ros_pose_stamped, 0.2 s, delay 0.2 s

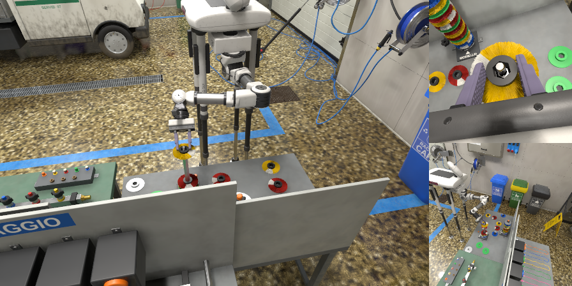R 712 -344 326, 78 -8 -62, -10 -99 0, 42. Base. Camera 1588 -380 1079, -75 15 -65, 21 98 -2
pose: {position: {x: 0.7122, y: -0.3438, z: 0.3261}, orientation: {x: 0.898, y: -0.048, z: 0.437, w: 0.021}}
gripper: {position: 0.0424}
base: {forward: 0.0000, left: 0.0000, turn_left: 0.000}

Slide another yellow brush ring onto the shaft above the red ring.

pose: {position: {x: 0.7124, y: -0.3439, z: 0.2685}, orientation: {x: 0.898, y: -0.048, z: 0.436, w: 0.022}}
gripper: {position: 0.0325}
base: {forward: 0.0000, left: 0.0001, turn_left: 0.000}
